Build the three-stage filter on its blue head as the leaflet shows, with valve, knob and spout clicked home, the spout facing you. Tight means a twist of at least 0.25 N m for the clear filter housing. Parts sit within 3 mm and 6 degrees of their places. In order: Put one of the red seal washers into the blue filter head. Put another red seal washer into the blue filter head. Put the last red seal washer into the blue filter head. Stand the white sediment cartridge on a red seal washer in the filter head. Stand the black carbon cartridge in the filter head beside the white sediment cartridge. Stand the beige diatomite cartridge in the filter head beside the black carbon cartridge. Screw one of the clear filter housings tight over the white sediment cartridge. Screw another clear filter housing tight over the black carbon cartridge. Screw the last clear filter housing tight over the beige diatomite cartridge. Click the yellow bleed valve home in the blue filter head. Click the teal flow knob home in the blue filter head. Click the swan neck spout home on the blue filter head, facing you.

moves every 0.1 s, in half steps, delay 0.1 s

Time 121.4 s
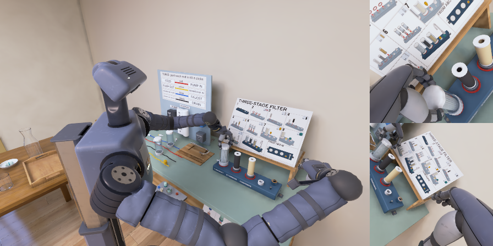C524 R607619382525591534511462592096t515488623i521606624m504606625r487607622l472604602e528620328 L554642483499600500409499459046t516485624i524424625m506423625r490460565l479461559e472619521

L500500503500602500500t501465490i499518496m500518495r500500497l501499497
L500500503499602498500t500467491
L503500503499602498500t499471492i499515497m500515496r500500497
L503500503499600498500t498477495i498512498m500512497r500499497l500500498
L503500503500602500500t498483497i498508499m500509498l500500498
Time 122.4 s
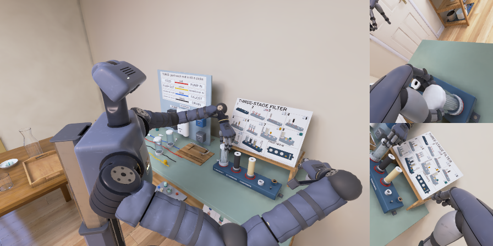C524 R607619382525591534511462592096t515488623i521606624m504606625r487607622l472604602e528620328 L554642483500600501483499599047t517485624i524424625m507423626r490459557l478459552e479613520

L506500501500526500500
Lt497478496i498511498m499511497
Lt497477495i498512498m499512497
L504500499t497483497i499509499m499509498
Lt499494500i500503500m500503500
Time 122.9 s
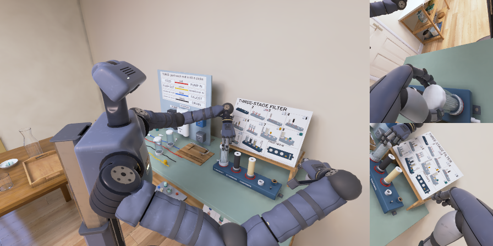C524 R607619382525591534511462592096t515488623i521606624m504606625r487607622l472604602e528620328 L553642483500600501512499599046t516485624i524424625m507423625r490457556l478458551e486613516

L506500501500502500500t500501500i500499500m501499500
Lt500502500i500498500m501498500
L504502499500496500500t500503500i500497500m500497500
L503500500500486500500t499504500i500496500m500496500
L500500500500472500500t498505500i500493500m499494500r500502504l501501504
L497500500500444500500t498503500i499495500m499496500r500501504l500501503
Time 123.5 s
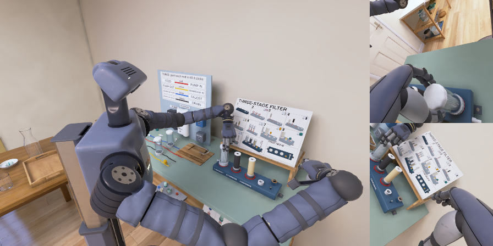C524 R607619382525591534511462592096t515488623i521606624m504606625r487607622l472604602e528620328 L555643483500600500508500600053t517488625i525421626m507420626r490457556l478458551e485613517

L497500500500418500500r500502507l501502506
L498498501500406500500t499500500l500501503
L500498500500402500500r500500504l500500503
L499500498500402500500t500499500r500500502l500500502e439480533
L499500498499402498500r500500502
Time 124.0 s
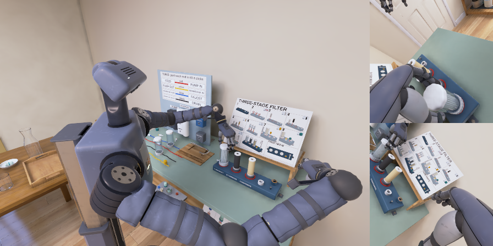C524 R607619382525591534511462592096t515488623i521606624m504606625r487607622l472604602e528620328 L554643484499600501441498581061t515491625i524416626m506416626r490459563l478460557e470614525

L499500498499402498500
L500498497499402498500r500500502l501500501
L500500500500402500500
L503500500500402500500t500496500i500504500m500504500
L503500500500402500500i500505500m500505500
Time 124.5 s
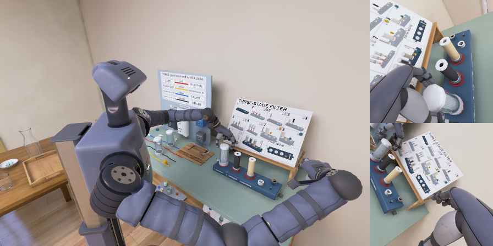C524 R607619382525591534511462592096t515488623i521606624m504606625r487607622l472604602e528620328 L554643483499600500400499505060t515491625i524416626m506416626r490459566l479461559e464612528

L502500499500408500500t500496500i500505500m500505500
L500498500500442500500t500496500i500505500m500505500
Lt500496500i500504500m500504500
L498500501501500502500t500500499i500501500m500501500
L498502501501512502500t501487498i499505499m500506498r500500499l500500499
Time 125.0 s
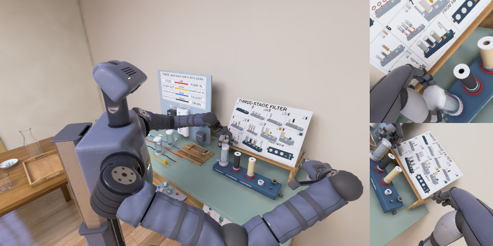C524 R607619382525591534511462592096t515488623i521606624m504606625r487607622l472604602e528620328 L554642483500600499415500447049t515487625i524423626m506422626r490459566l479461559e474618521

L500502500500544503500t501474495i499512498m500513496r500500497l500500497
L500502500500580503500t502464491i498517497m499517495
L498500501500598500500i499516497r500500497
L498500501499600498500t502464490i499518496m500518495r500500497l501499498
L500500503499600498500t501467491i499517496m500517495l501499498
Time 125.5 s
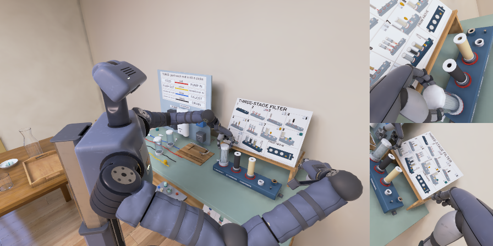C524 R607619382525591534511462592096t515488623i521606624m504606625r487607622l472604602e528620328 L554643483499600501400499494045t516484624i523424625m506423625r490459563l479460556e466614526

L501500502500602500500t500472493i499514497m500515496r500500497l500499498
L501500502500602500500t499478495i499511498m500512497r500500497l500500498
L503500503498602501500t498484497i499508499m500509498l500500498
L503500503497602500500t498488498i499506499m500507499r499499497l500500498
L504500502499602498500t497491499i499504499m500505499l500499498
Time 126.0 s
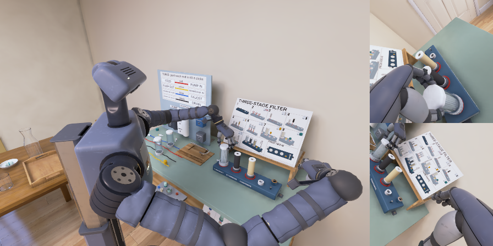C524 R607619382525591534511462592096t515488623i521606624m504606625r487607622l472604602e528620328 L554643483499600501434498575046t517485624i524425625m507424625r491459559l479460553e468612527

L503502500500602500500
L503500500500596500500t497492499m500505499
L503500500498564501500t499497500i500502500m500502500l500500501
L503500500501528502500t500501500i500499500m500499500r500500501l500501501
L503500500501506502500t499502500i500498500m500498500
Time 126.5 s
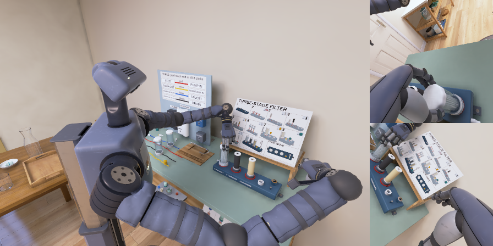C524 R607619382525591534511462592096t515488623i521606624m504606625r487607622l472604602e528620328 L554643483501600500510500600047t518486624i524424625m507423625r490458557l478459551e485612517

L503500500500496500500t499503500i500497500m500496500
L503500500500486500500t499504500i500496500m500496500
L500500500501472502500t499504500i500494500m500495500r500500502l501501502
L497500500500444500500t498503500i499495500r500500504l501502503
L497500500500418500500t498501500r500501503l501501505
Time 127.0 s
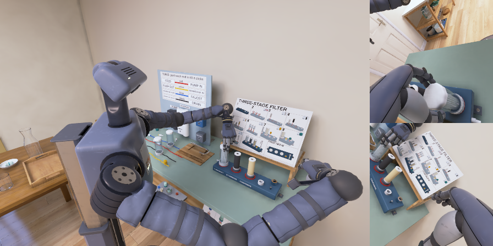C524 R607619382525591534511462592096t515488623i521606624m504606625r487607622l472604602e528620328 L555643483500600501502499600057t517490624i525418625m507418625r490459558l478460553e484612518

L498498501500404500500m499499500r500500502
L498498501500402500500r500500502l500500503
L499500498499402498500r500500502
L500500497499402498500r500500502l500500502
L500500497500404500500r500500502
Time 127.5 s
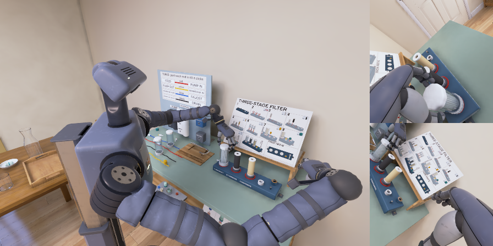C524 R607619382525591534511462592096t515488623i521606624m504606625r487607622l472604602e528620328 L554643484499600501427499569061t515491624i524415625m506416625r490459563l478461558e466612527

L499500498500404500500r500500502
L500500500500402500500
L503500500499400498500t500496500i500504500m500504500r500501501
L503498500499400498500t500495500i500505500m500505500
L500498500500408500500t500495500i500505500m500505500e560526463
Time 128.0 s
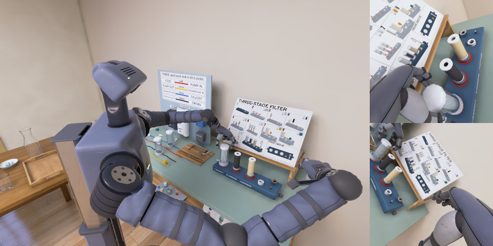C524 R607619382525591534511462592096t515488623i521606624m504606625r487607622l472604602e528620328 L554643483499600500401499487060t515491624i523416625m506416625r490459565l478461559e466614526

L500500500501442502500t500496500i500505500m500505500
L500500500501480502500t500496500i500505500m500504500
L498500501501500502500t500500499i501500500m500501500
L498500501500512500500t501487498i500505499m500506498r500500499l500500499
L500502500498544501500t502474495i499511498m500513496r500500497l501500497
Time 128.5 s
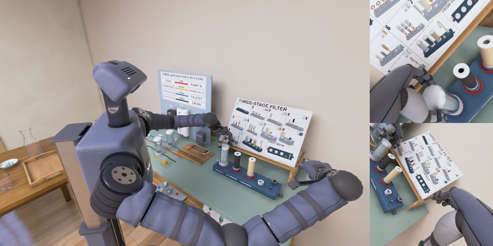C524 R607619382525591534511462592096t515488623i521606624m504606625r487607622l472604602e528620328 L554643483500600500415500447049t515486624i524423625m506422626r490460566l478461559e474618521

L500500500500580503500t502464491i498517497m500517495
L500500500500598500500i498515497r500500497
L500500503499602498500t502464490i498517497m500519495r500500497l501499497
L500500503499600498500t501466491i498516497m500518495
L501500502500598500500t500472493i499514498m500515496r500500497
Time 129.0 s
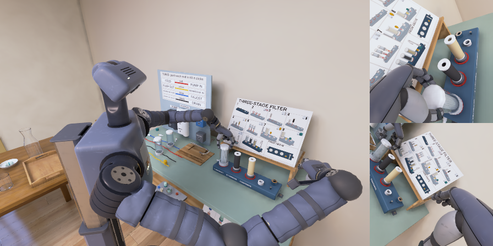C524 R607619382525591534511462592096t515488623i521606624m504606625r487607622l472604602e528620328 L554643483499600500401499512045t516484624i524424625m506423625r490460562l479461556e464612528

L503500503500598500500t499478495i499510498m500512497r500499497l500500498
L503502503499600498500t498483497i499507499m500509498l500500498
L504502502499602498500t497488498i499505499m500507498r500499497l500500498
L504500502500602500500t497490499i499504500m500505499l500499498
L504502502498602501500m500506499r500499498
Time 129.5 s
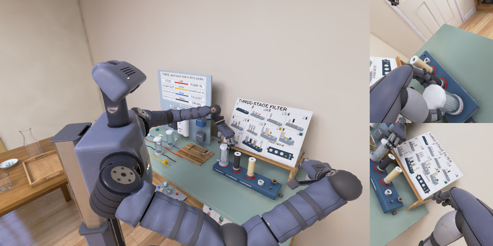C524 R607619382525591534511462592096t515488623i521606624m504606625r487607622l472604602e528620328 L554643483500600501448499585046t517485624i524424625m506423625r490459558l479460553e470612525

L504502502498598501500t497485498i499507499m500508498r499498499
L504500499500566500500t497477495i499511498m500512497l500499500
L504500499500528500500t497475495i499512498m500513497
hold
Lt496477495
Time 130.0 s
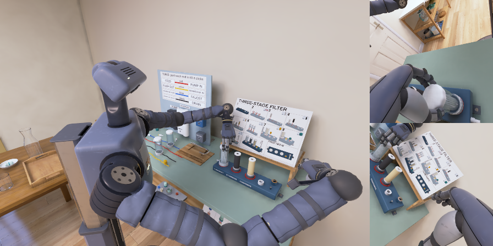C524 R607619382525591534511462592096t515488623i521606624m504606625r487607622l472604602e528620328 L554643483500600501510499599046t517484624i525424625m507423625r490457556l478458551e485612517

Lt497482497i498509499m500510498
L504500499500502500500t499493499i499503499m500504499
L504500499500504500500t500501500i500499500m500499500
L504500499500502500500t500502500i500498500m500498500
L504500499500496500500t500503500i500497500m500497500
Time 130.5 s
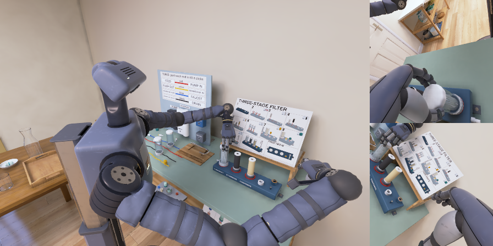C524 R607619382525591534511462592096t515488623i521606624m504606625r487607622l472604602e528620328 L554643483500600500512500599048t517485624i525423625m507422626r490457556l478458551e485612517

L502500499500486500500t499504500i500496500m500496500
L499500498500474500500t498506500i500494500m500495500r500501504l500500502
L497500500500448500500t498503500i499496500l501502505
L498500501500420500500r501503504l500501503e436498538
L498500501500406500500r500501505l501502505
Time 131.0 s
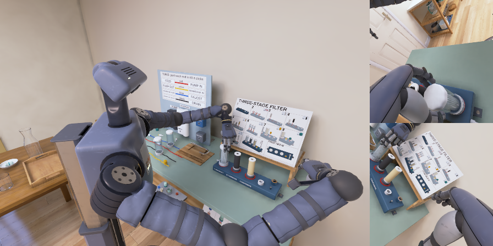C524 R607619382525591534511462592096t515488623i521606624m504606625r487607622l472604602e528620328 L554643483500600501491499600060t516491625i525416625m507417626r490458559l478459553e481613520

L498500501500404500500r500501505l500501504
L499500498500402500500
L500498497499402498500
L500500497499402498500r500500501l501500501
L499500498500402500500r500500501
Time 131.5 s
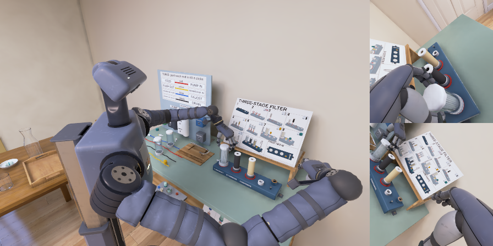C524 R607619382525591534511462592096t515488623i521606624m504606625r487607622l472604602e528620328 L554643484499600501417499556060t516491624i524416625m507416626r490460565l478461559e464610528

L500500500500402500500
L502500499499402498500t499497500i500503500m500504500
L503500500500402500500t499495500i500505500m500505500
L503498500500406500500i500505500m500505500
L500498500500438500500t500496500i500505500m500506500
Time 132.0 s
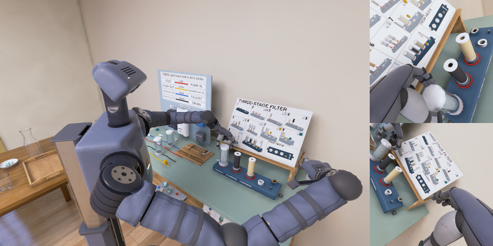C524 R607619382525591534511462592096t515488623i521606624m504606625r487607622l472604602e528620328 L554643483500600500404499472055t515489624i524418625m507419626r490460566l479461560e468614525

Lt501500500i500501500m500501500
L498502501501498502500t501491499i499504500m499505499r500500499l500500499
L498502501501508502500t502477496i499510499m499511497r500500497l500500498
L500500500501538502500t503465491i498516497m499517495l500500497
L500500500500572503500t502466491i499516497m500517495r500500497
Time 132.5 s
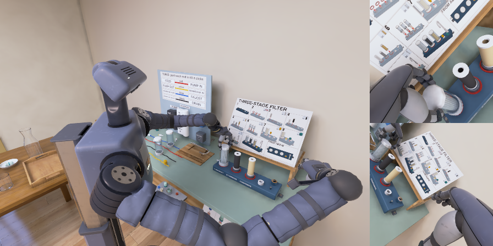C524 R607619382525591534511462592096t515488623i521606624m504606625r487607622l472604602e528620328 L554643483500600500414500449047t515485624i523423625m506422625r490460565l479461559e474617522

L500500503498590501500t502464490i499518496m500519494r500500497l501499497
L500500503499594498500t501467491i499516497m500518495
L501500502499594498500t500472493i498514497m500515496r500500497l501499498
L501500502500594500500t499478495i498510498m500512497r500499497l500500498
L501500502500594500500t498484497i499507499m500508498l500500498
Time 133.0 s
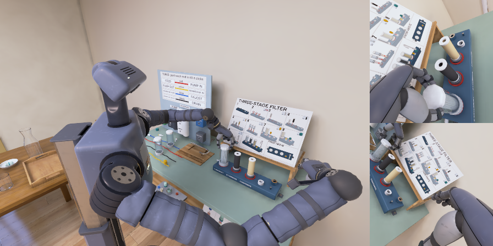C524 R607619382525591534511462592096t515488623i521606624m504606625r487607622l472604602e528620328 L554643483499600501402499522045t516484624i524425625m507424625r490460561l479460555e463611528

L503500503499592498500m500509498r500499498l500500498
L503500503497584500500t499472494i499513498m499514497l500499498
L503500503498576501500t500463489i498517496m499518494r500499499
L504500502500572500500r500499499
L504500502500568500500t500462489i498519496m500520494l500499499
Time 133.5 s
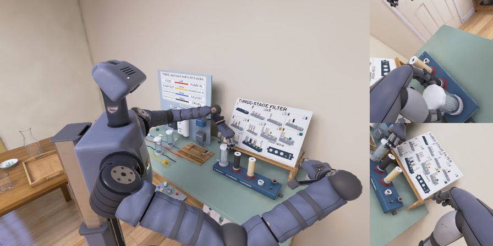C524 R607619382525591534511462592096t515488623i521606624m504606625r487607622l472604602e528620328 L554643483499600501446499584045t517484624i524425625m506424625r490459558l478459552e470611526

L503498500500544500500t498463489m500519494r499499499
L503498500500518500500
L500500500500506500500t492462489
hold
Lt496470493i499515497m500514496r500499499
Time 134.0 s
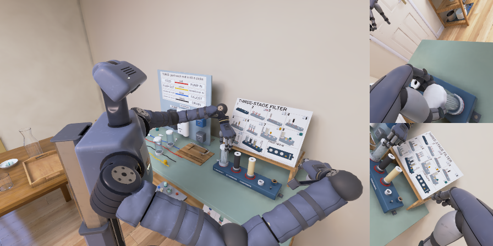C524 R607619382525591534511462592096t515488623i521606624m504606625r487607622l472604602e528620328 L554643483500600501475499597044t522484624i524425625m506425625r490458556l478458551e477612522

Lt496488498i499506499m500506499r500500499
Lt500501500i500499500m500499500r500501500
Lt500502500i500498500m500498500r500500501
Lt500503500i500497500m500497500
L500500500t499504500i500496500m500496500
Lt496508500i500491500m500491500r500500502l500501501
Lt494506500i500494500m501493500r500503504l501502505
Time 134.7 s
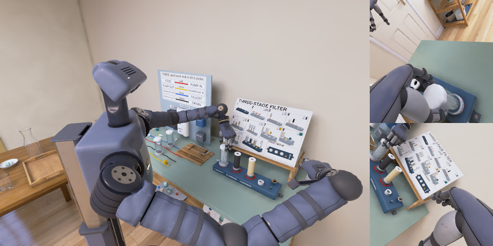C524 R607619382525591534511462592096t515488623i521606624m504606625r487607622l472604602e528620328 L554643483500600501476499597052t523488624i524421625m506422626r490457557l478458551e477612522

Lt494503500i500496500r500502506l500502504
Lt496500500r500500504l501502506
Lr500500504
Lt498499500r500500502l501500504
Lt499499500r500501503l500500502
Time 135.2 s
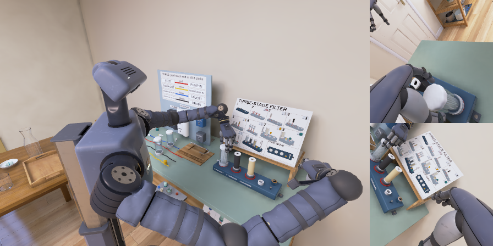C524 R607619382525591534511462592096t515488623i521606624m504606625r487607622l472604602e528620328 L554643483500600501476499597063t516493625i524415626m506415626r490459563l479461557e477612522

hold
hold
hold
Le504518492
Le506534482
Le508542475
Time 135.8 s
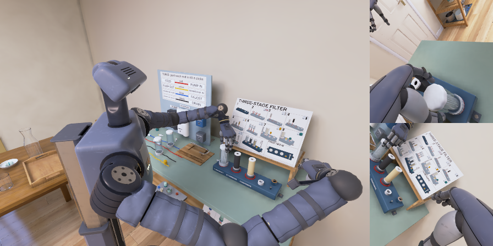C524 R607619382525591534511462592096t515488623i521606624m504606625r487607622l472604602e528620328 L554643483500600501476499597063t515492625i524415626m506415626r490460566l478461559e477613521

Le509540474
L500500500e513540471
Le511532473
hold
hold
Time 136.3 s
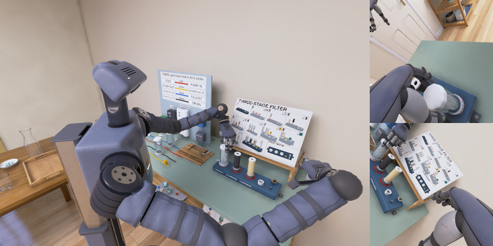C524 R607619382525591534511462592096t515488623i521606624m504606625r487607622l472604602e528620328 L554643483500600500476500597063t515492625i524415626m506415626r490460566l478461559e480624514

hold
hold
L497484503500498500500
L494466508500494497500
L481452527502490496500
L467450548502486496500t500502500i500497500m500497500
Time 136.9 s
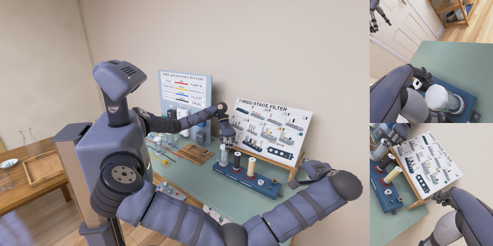C524 R607619382525591534511462592096t515488623i521606624m504606625r487607622l472604602e528620328 L554640484500600501475499597063t515492625i524415626m506415626r490460566l478461559e480623515

L450462568501482494500
L438478578502480493500
L430494582502478493500
L426504580502478493500t500501500
L424508574505476493500e390496524
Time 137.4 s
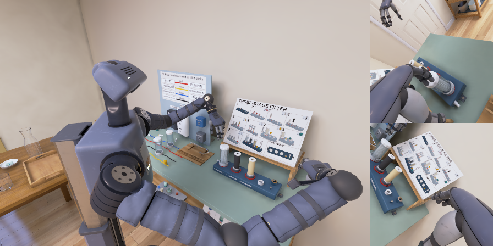C524 R607619382525591534511462592096t515488623i521606624m504606625r487607622l472604602e528619328 L541632502506600503459500591067t515494625i524412626m507412626r490460566l478461559e461618526

L424510568505474493500e402518504
L422514563505472493500e408536486
L419516560505472493500e407540476
L413518555508470494500e411548465
L406518550508468494500
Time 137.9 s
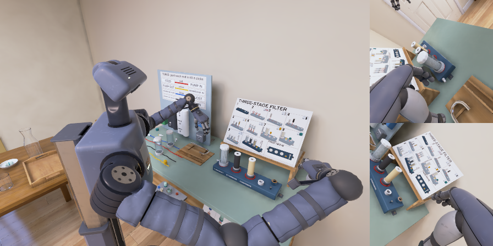C524 R607619382525591534511462592096t515488623i521606624m504606625r487607622l472604602e528619328 L520634520512599509438500579068t515495625i524412626m507412626r490460566l478461559e434623526

L400518542508466494500
L396516535509466495500
L394516526509466495500
L392514520509468495500
L391514513509470498500e426532424
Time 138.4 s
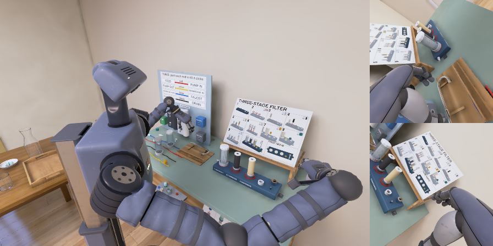C524 R607619382525591534511462592096t515488623i521606624m504606625r487607622l472604602e528620328 L495638531515597521418501557068t515495625i524412626m507412626r490460566l478461559e414638510

L390514506509472498500e426522421
L391514500506472498500e415508414
L392512496506474498500e421502409
L394514492507476499500
L400516490507476499500
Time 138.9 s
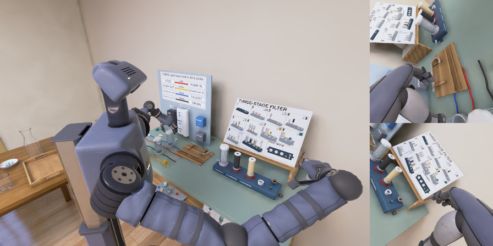C524 R607619382525591534511462592096t515488623i521606624m504606625r487607622l472604602e528620328 L466641533512594531406500534068t515495625i524412626m507412626r490460566l478461559e393643488

L424520490506482501500
L452520493503488500500
L476514496
L492506499500498500500
L500502500
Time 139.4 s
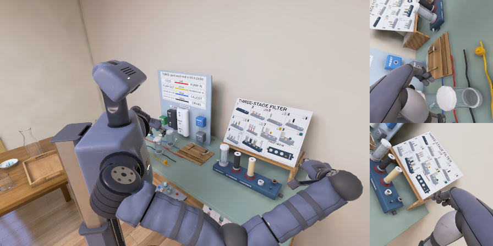C524 R607619382525591534511462592096t515488623i521606624m504606625r487607622l472604602e528620328 L448645531508593537402500521068t515495625i524412626m507412626r490460566l478461559e387646470

hold
hold
hold
L500508500
L498518501
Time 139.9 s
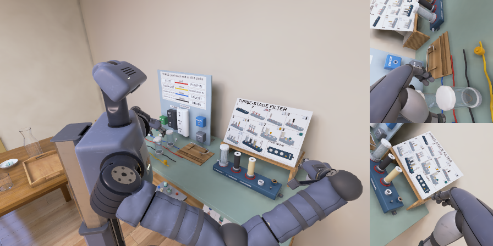C524 R607619382525591534511462592096t515488623i521606624m504606625r487607622l472604602e528620328 L448645531508593537402500521068t515495625i524412626m507412626r490460566l478461559e387646469

L498528501
L500534500501502502500
L499530498
L500520500500500500500
L500510500
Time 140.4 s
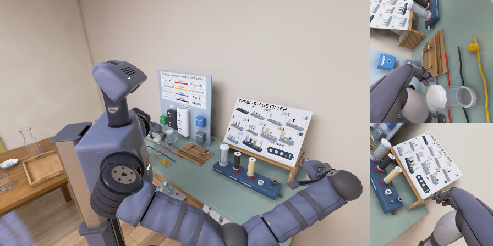C524 R607619382525591534511462592096t515488623i521606624m504606625r487607622l472604602e528620328 L448652531508592537402499521068t515495625i524412626m507412626r490460566l478461559e388648465

hold
hold
Lt500497500i500503500m500504500
Lt500489500i500511500m500512500
Lt500489500i500511500m500512500
Lt500489500i500511500m500512500
